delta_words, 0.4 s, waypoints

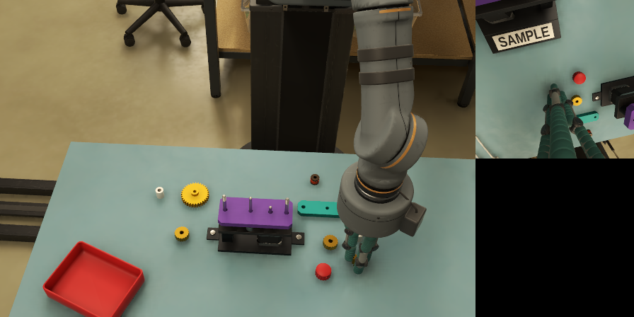R 179 842 502, 0 100 1, -90 0 -43, 14. Base. Camera 857, -2 76 65, 100 2 0

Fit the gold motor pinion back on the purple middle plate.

R left 11 up 74 away 4 ccw 7 close 5
